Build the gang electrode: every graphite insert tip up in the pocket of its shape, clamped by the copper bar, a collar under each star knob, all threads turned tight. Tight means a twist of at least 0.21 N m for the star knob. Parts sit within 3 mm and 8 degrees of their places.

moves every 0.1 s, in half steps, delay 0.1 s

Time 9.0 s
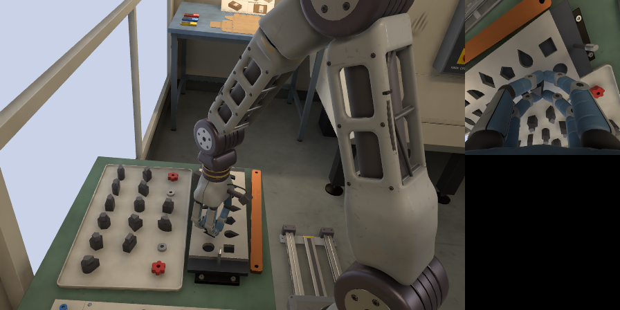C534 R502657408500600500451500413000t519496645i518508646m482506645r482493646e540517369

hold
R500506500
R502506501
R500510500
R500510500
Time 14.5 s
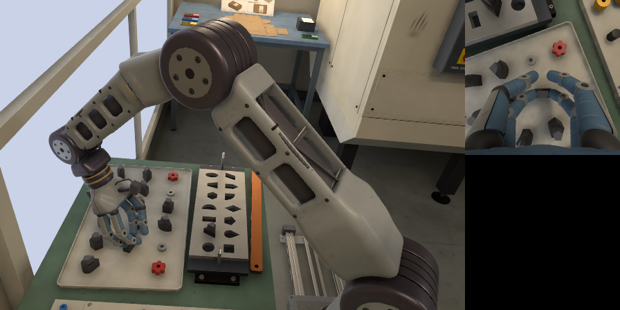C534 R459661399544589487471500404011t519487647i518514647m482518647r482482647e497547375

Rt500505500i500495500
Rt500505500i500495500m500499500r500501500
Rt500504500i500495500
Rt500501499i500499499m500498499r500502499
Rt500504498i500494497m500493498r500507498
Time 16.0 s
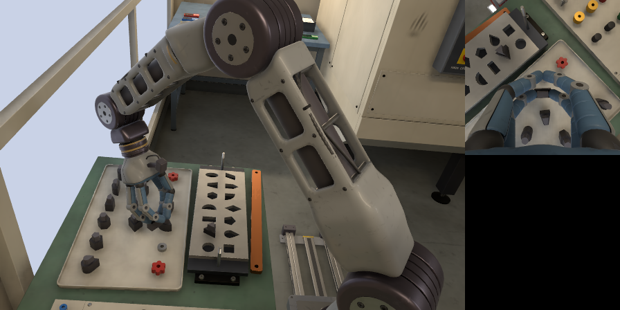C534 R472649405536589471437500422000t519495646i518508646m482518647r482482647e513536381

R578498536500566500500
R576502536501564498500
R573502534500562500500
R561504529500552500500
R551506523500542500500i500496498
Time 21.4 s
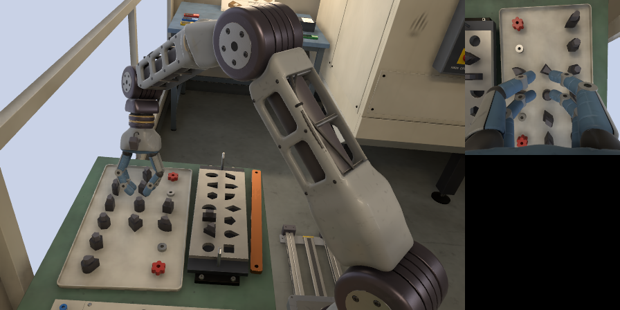C534 R458648425503592460400501496020t519482646i518518646m482519646r482481646e514543393

R404506517503498503500t500498501i500503501m500501501r500498501
R430522512
R458538507
R481536503t500499500
R493526501
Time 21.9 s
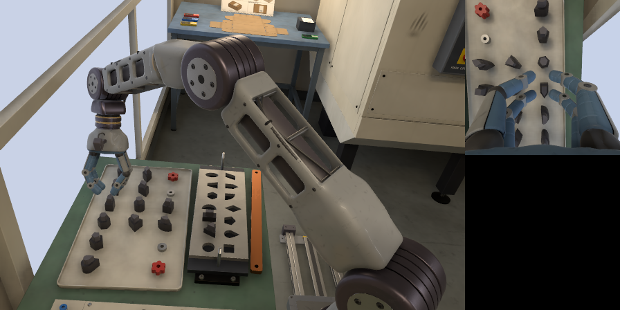C534 R436654429502593462400500495020t519482647i518518646m482518646r482481646e502558396

R500514500
R502510501502500501500
hold
R500500500
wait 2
R500504500
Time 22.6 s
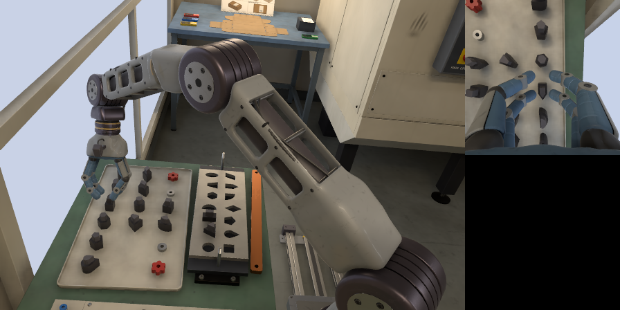C534 R436656429501593463400500495021t519481647i518518646m482518646r482481646e501560397

R500510500
R503518499
R503522499
R500520500
R500512500t500502500i500499500m500499500r500501500
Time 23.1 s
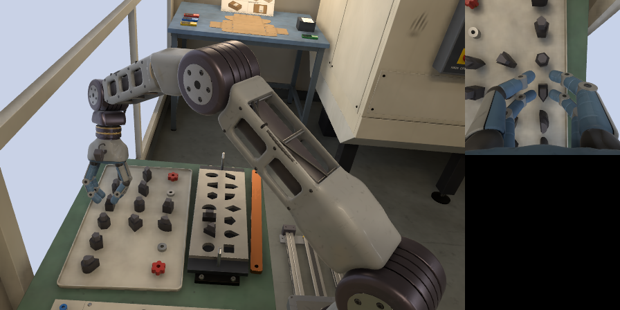C534 R436660429501593463400500495021t519481647i518518646m482518646r482481646e501561397

R500504500t500505500i500496500m500496500r500504500
hold
Rt500505500i500496500m500495500r500504500
R500500500t500505500i500496500m500495500r500504500
Rt500505500i500496500m500495500r500504500
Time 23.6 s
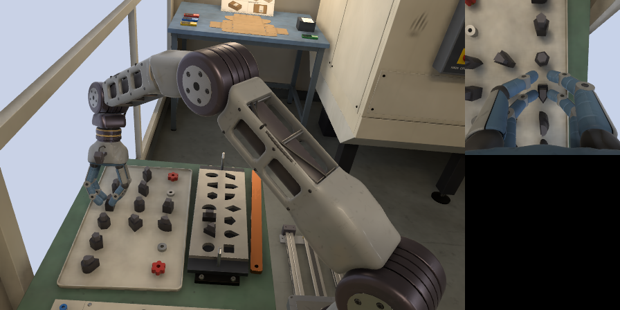C534 R436661429501593463400500495011t519487647i518514646m482514646r482485646e500562397

Rt500505500i500496500m500495500r500504500
Rt500505500i500496500m500501500r500500501
Rt500505500i500496500m500501500r500499500
Ri500496500r500500499
R500498500i500495500r500500499
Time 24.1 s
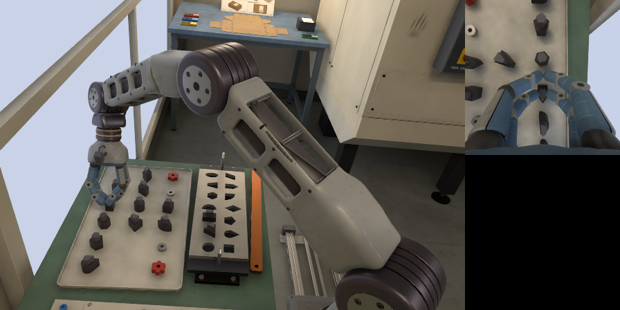C534 R436661429501593463400500495000t519494647i518509646m482513647r482486647e500562397

R502488501500502500500i500499499m500498499r500502499
R506474502500504500500t500505498i500494497m500493497r500507498
R521454506500514500500t500504498i500496498m500494498r500506499
R540444512500526500500t500504498i500495498r500505499
R568450524500542500500
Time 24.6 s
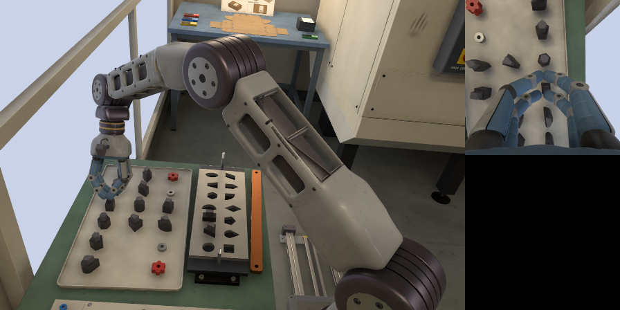C534 R438656429500593463400500500000t519496647i518508646m482509645r482491645e503558397

R587470529498554499500m500499500
R601486533498560499500
R603494534500564500500
R605498534500564500500
R605500534500564500500
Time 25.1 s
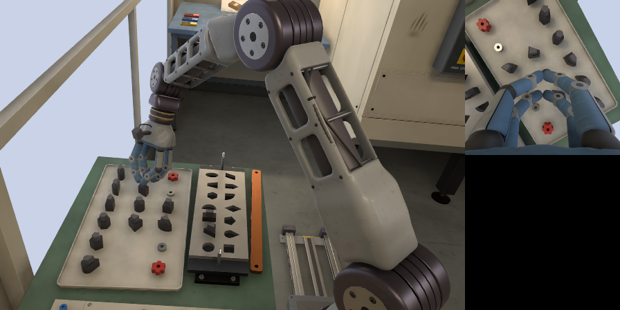C534 R462649438480593468414499551000t519496647i518508646m482507645r482492645e522541396

R605500534500562500500
R605500534500562500500
R604500536501564498500
R604500536501562498500
R599500534500558500500
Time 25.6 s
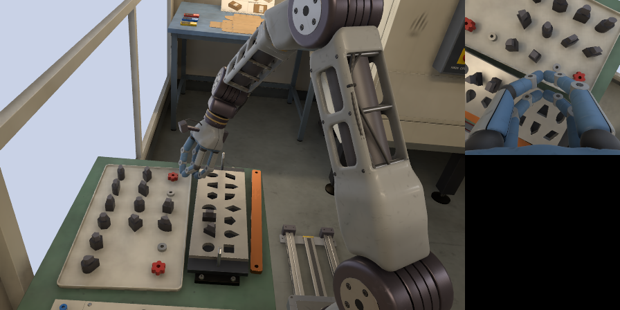C534 R486649447466592482451499587000t519496647i518508646m482507645r482492645e541530395

R591502531500554500500
R576506527501544498500i500496498
R559508520501534498500t500503498
R538510513501524498500
R521510506501514498500
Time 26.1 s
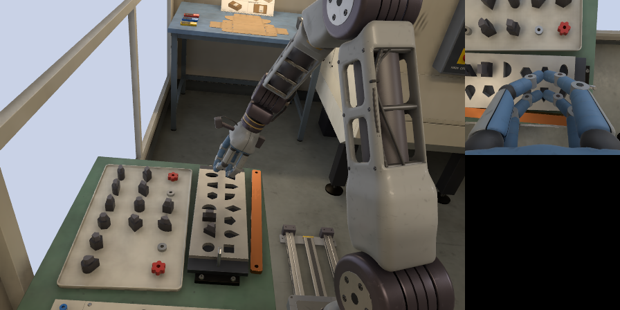C534 R509650455462592499495499600000t519496646i518508646m482507645r482492645e553525393

R508512501m500499500
R502508501
R499506502t500502499
R499504502
hold
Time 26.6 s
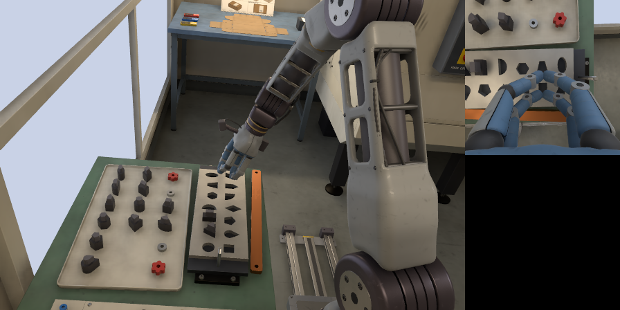C534 R511652456462593501499499600000t519495646i518508646m482507645r482492645e554526394

hold
R491494496500496500500i500497499
R480490492500488500500t500498499i500500499m500502500r500498500
R459488485500476500500t500490500i500507500m500508501r500493501
R437492479500462500500t500486500i500512500m500511501r500490501
R416494472500450500500t500488501i500511501m500510501r500491501
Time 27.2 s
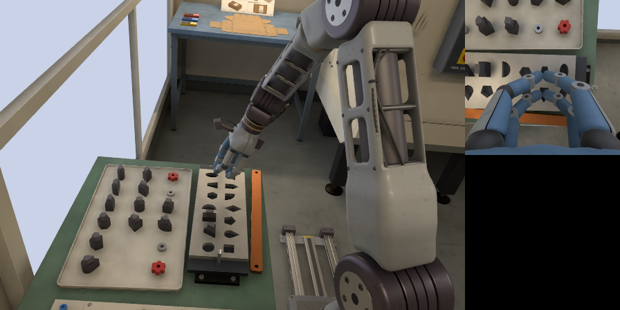C534 R507651454462593497490499600001t519492646i518509646m482509645r482490645e552526393

R405498468499442502500
R398500465497438501500
R398500465498438499500
R398500465500438500500
R400500465499438502500t500501500i500499500
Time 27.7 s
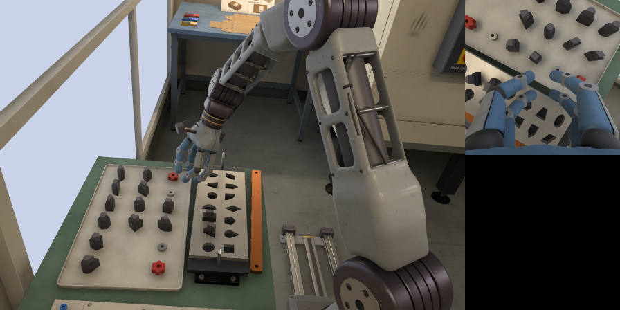C534 R482650445469593479443500582023t519480647i518520646m482519646r482482646e538532396

R400502465499438502500
R399502467500438500500
R399500467500438500500
R403502469499440502500
R410506472499444502500
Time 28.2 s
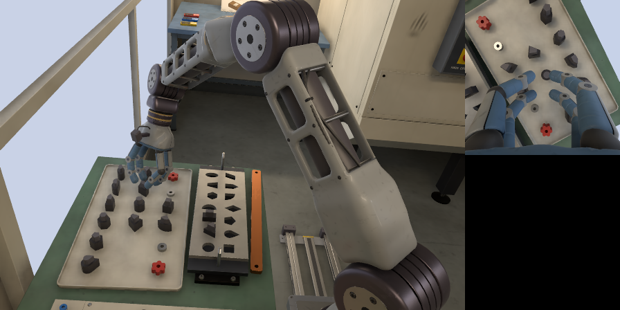C534 R459650437484593467410500543021t519481647i518519646m482519646r482482646e519543397

R418510473500450500500
R433516479500460500500
R450522484499470502500
R473524493499482502500
R488520497
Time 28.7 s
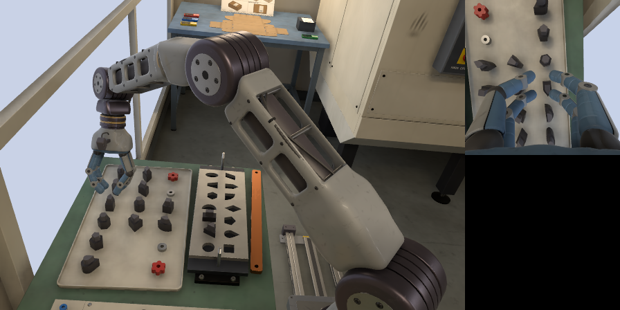C534 R438653429501593462400500498021t519481647i518519646m482519647r482482646e503558396

R496514498500498500500
hold
R500504500
hold
hold
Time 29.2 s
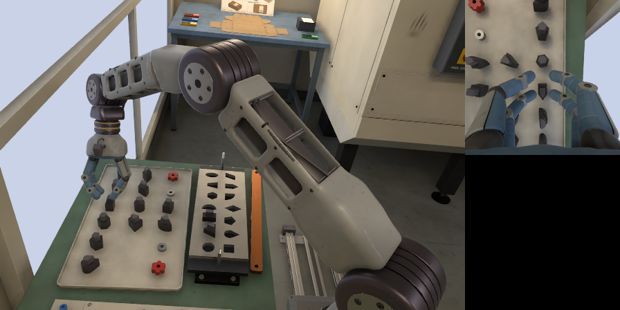C534 R436656429502593462400500494021t519481647i518519646m482519646r482482646e501561397

hold
R500504500
R500510500
R500518500
R500522500
R501518498
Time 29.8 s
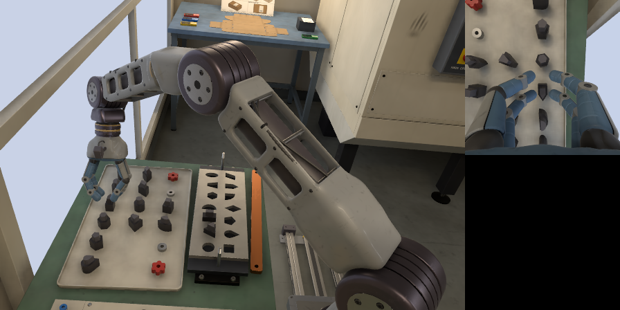C534 R436658429502593462400500494021t519481647i518519646m482519646r482482646e501562397

R500512500
hold
hold
hold
Rt500504500i500497500m500497500r500503500
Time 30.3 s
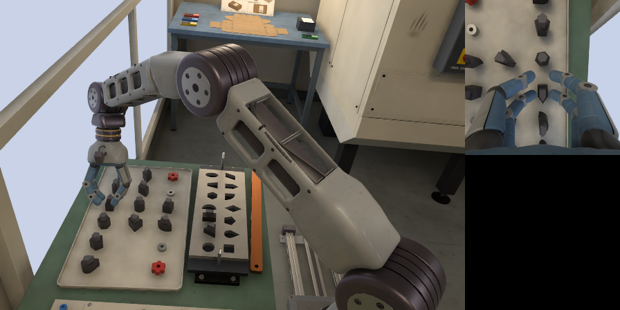C534 R436661429502593462400500494021t519481647i518519646m482519647r482482646e500563398

Rt500505500i500496500m500495500r500504500
Rt500505500i500496500r500504500
Rt500505500i500496500m500495500r500505500
Rt500505500i500496500m500495500r500505500
Rt500505500i500496500m500495500
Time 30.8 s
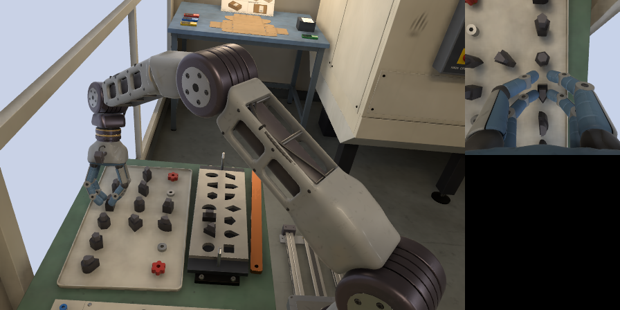C534 R436661429502593462400500494010t519488647i518514646m482514647r482486646e500563398

Rt500505500i500495500m500498500r500501500
Rt500505500i500495500m500500499r500499500
Rt500504500i500495500m500500499
Ri500495500
R503494499t500502499i500498499m500497499r500504499
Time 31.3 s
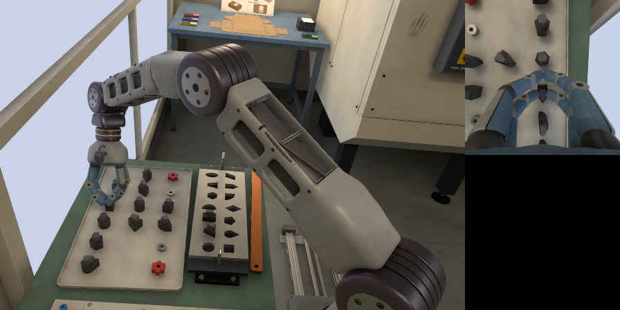C534 R436661429502593462400500494000t519494647i518509647m482513647r482486647e500563398

R502482501500502500500t500506497i500492496m500491497r500510496
R513464505502508501500t500504498i500496497m500494498r500507498
R530446510500518500500i500496498
R535450510500520500500r500505498
R519474506500512500500
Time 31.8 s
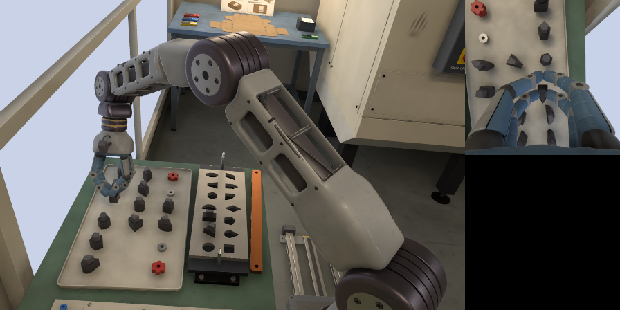C534 R440653430499593463400499503000t519495646i518508646m482512646r482488647e504557397

hold
hold
hold
R540490514500526500500
R580484526500552500500
R605482534500564500500
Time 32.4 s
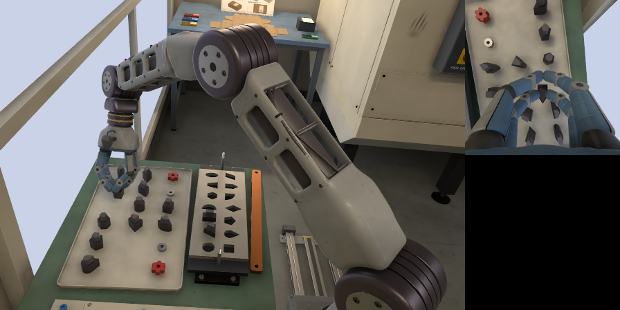C534 R444651431495593463401500512000t519495646i518508646m482512646r482488647e509551396

R602496531498564499500t500502498
R605498534500564500500
R604500536500564500500i500496498
R606500537500564500500
R607500535500564500500
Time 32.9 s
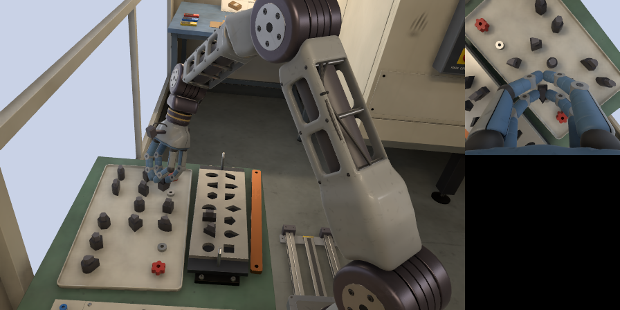C534 R470649441475592472424499565000t519495646i518508646m482512646r482488647e530536396

R605500534501564498500i500497499
R604500536501562498500
R599500534501558498500
R591502531500554500500
R574504526500546500500
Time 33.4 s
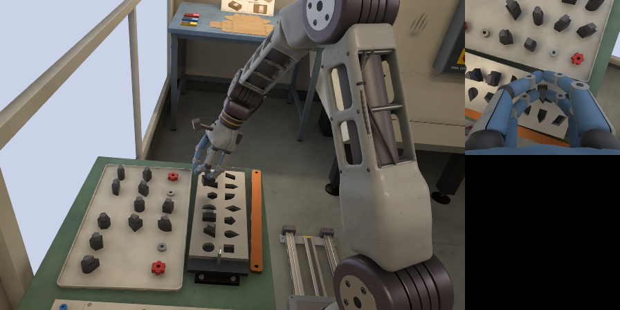C534 R497649451463592489471499596000t519495646i518508646m482512646r482488647e547527394

R559508520501536498500
R538510513501522498500
R523510507501512498500
R507510503
R502508501500502500500
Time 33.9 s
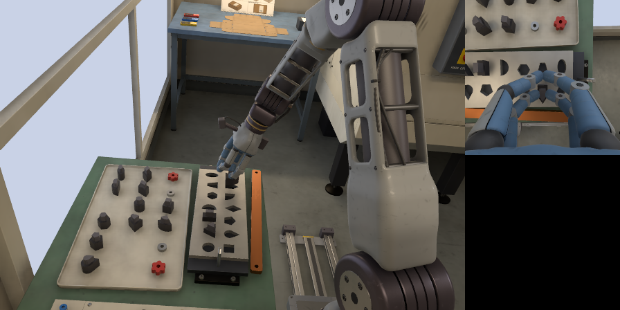C534 R511651456462592500498499600000t519495646i518508646m482512646r482488647e554525393

R499508502
R500504500
hold
hold
hold
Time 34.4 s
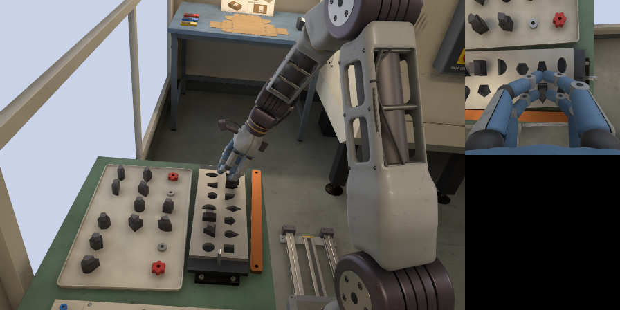C534 R511652456462592501499499600000t519495646i518508646m482512646r482488647e554526394

R500502500499498502500
R498504499
R499506502
R500508500
R500510500
R500510500
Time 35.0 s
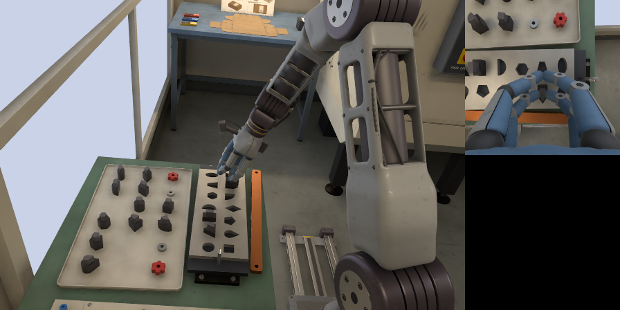C534 R511654456461592500498499600000t519495646i518508646m482512646r482488647e554526395

R500510500
R500510500
hold
R500504500
hold
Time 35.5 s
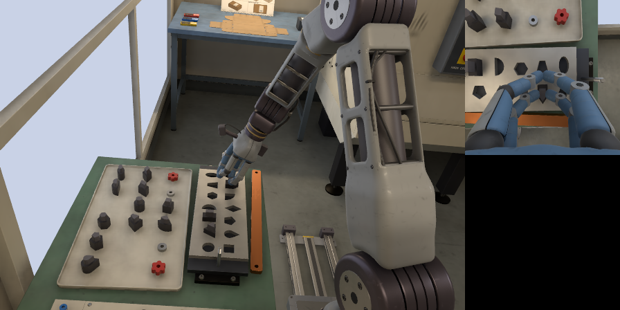C534 R511656456461592500499500600000t519495646i518508646m482512646r482488646e553528397

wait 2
Rt500501500i500498499m500496499r500504499
Rt500495500i500503499m500500499r500500499
Rt500489501i500509501m500504500r500496500
Rt500488500i500510501m500506500r500495500
Rm500506500r500495500
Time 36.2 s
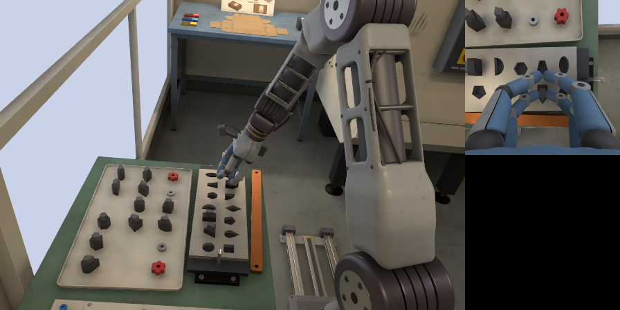C534 R511656456461592500499499600004t519490646i518510645m482513646r482487646e553528397

Rt500497500m500503500r500497500
hold
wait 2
R500498500
R498490499
R493480497
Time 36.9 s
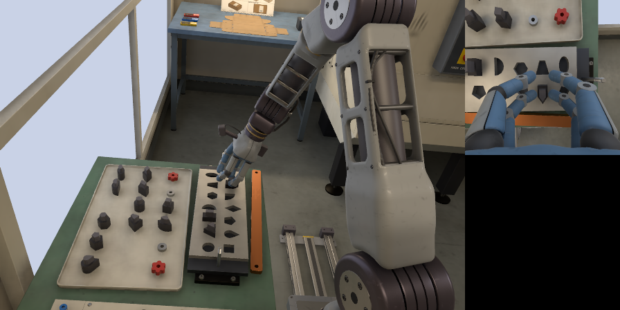C534 R511656456461592500499500600019t519482646i518518647m482518646r482482646e553528397

R475476488502498501500
R449478472500496500500
R423484460500494500500t500497500i500503499m500503500r500497500
R407492453500492500500i500503499
R400498448500492500500i500502500r500498500
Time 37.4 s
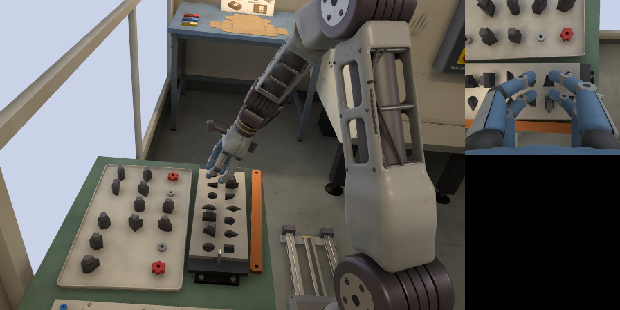C534 R501651451461592499496499600020t519482646i518518647m482518646r482482646e549525391

R398500448500492500500
R400500448500492500500
R400500448500492500500
R400500448498492499500
R400500448497492501500
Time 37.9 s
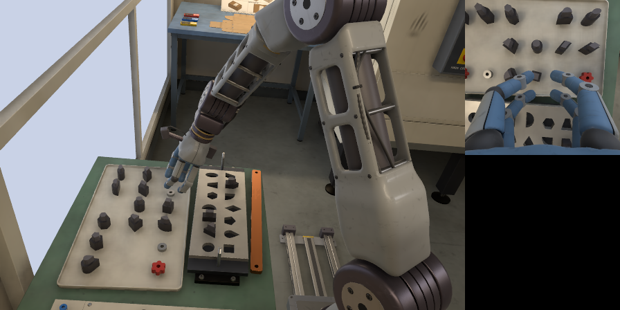C534 R475651437462592497489499599025t519479646i518520647m482521646r482480646e537526385

R400500448499492502500
R400500448500492500500
R400500448500492500500
R403500452500492500500
R414506456500494500500
